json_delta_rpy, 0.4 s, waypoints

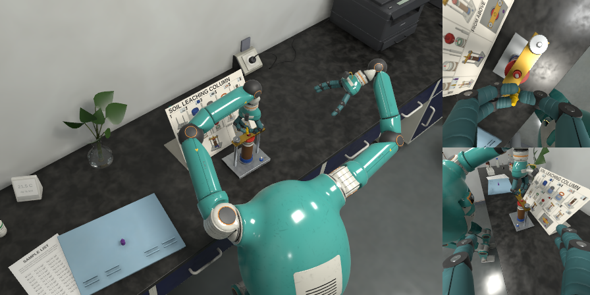R 417 -380 1145, 9 83 -55, 100 -8 4, 126, tips 0 -75 146, 12 74 147, -12 74 147. L 472 -57 1038, 0 1 -100, -72 -70 -1, 3, tips 0 12 129, 12 -5 130, -12 -12 131. Base. Camera -676 599 2467, 59 -28 -76, -40 -92 2

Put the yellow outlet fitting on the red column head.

{"right": {"position": {"x": -0.6, "y": 0.8, "z": -0.3}, "rotation": {"roll": 0.2, "pitch": 0.6, "yaw": 0.0}}, "left": {"position": {"x": 6.0, "y": -8.5, "z": -1.2}, "rotation": {"roll": -0.3, "pitch": -0.4, "yaw": -0.2}, "grip": 0.00, "thumb": {"thumb_x": 0.0, "thumb_y": -4.3, "thumb_z": -1.7}, "index": {"index_x": 0.0, "index_y": 1.1, "index_z": -1.3}, "middle": {"middle_x": 0.0, "middle_y": 7.9, "middle_z": -4.9}}, "base": {"forward": -0.5, "left": -0.1, "turn_left": 0.0}}
